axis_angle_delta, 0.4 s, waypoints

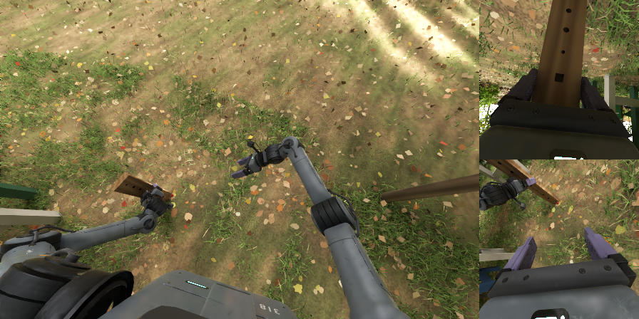R 447 86 369, -31 72 -62, 86 -6 -50, 94. L 230 527 249, 25 69 -68, -94 34 0, 82. Base. Head 15 69. Camera 214 14 1128, 35 9 -93, 26 -97 0

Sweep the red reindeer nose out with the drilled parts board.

right position: 0.0 0.0 0.0
left position: 0.3 0.1 0.2; rotation: 0.87 -0.47 0.18 0.3; gripper: 7.2
base: 0.0 0.0 0.0
